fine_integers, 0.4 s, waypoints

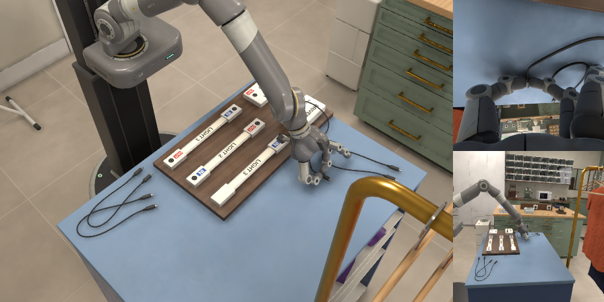R 781 136 868, 44 15 -89, -12 99 11, 4, tips 0 -16 158, 30 116 164, 0 11 161, -30 97 176. Base. Camera 1172 -620 1988, -46 43 -77, 72 70 -3
78127,13635,86802,-1240,26678,1822,373,0,-1609,15837,3034,11603,16449,0,1094,16091,-3034,9738,17561,0,0,0

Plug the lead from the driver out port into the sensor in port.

77604,13878,89834,-1180,27230,1467,0,0,555,14387,3034,10850,16994,0,-2208,13446,-3034,9684,17588,15,0,1
